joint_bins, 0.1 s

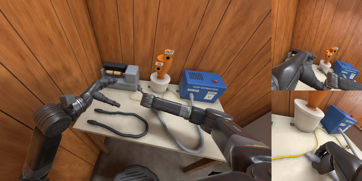R joints 46 31 -70 95 18 -102 124, 483 -207 841, 14 6 -99, 40 -91 0, 19, tips 17 33 123, 20 68 126, 3 67 126, -13 62 122, -28 61 109. L joints 18 23 -20 141 36 -64 65, 381 21 1143, 16 -86 -48, -96 -2 -28, 96, tips 15 12 123, 21 -106 124, 4 -106 125, -13 -107 122, -28 -104 102. Torso joints 370. Base. Head -9 46. Camera 72 -13 1463, 68 -11 -72, -16 -99 0

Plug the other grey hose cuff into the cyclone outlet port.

130 130 131 132 133 126 128 10 128 128 128 128 128 128 128 128 128 128 126 127 128 127 128 128 128 128 128 128 128 128 255 128 128 128 128 128 128 128 128 128 128 128 128 128 128 128 128 128 128 128 128 128
